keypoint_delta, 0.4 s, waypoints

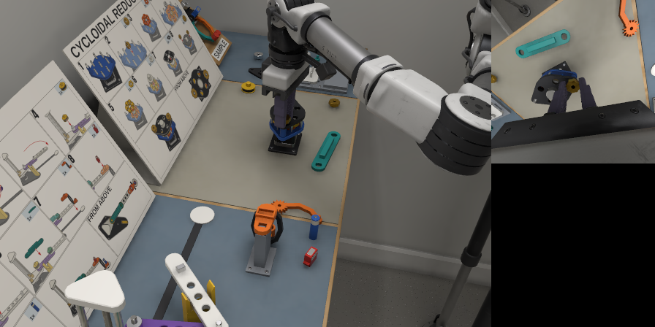R 83 601 884, 1 100 0, -47 0 -88, 23. Camera 697, 1 63 78, 100 -2 0

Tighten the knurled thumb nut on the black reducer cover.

R501500499512500510485500491
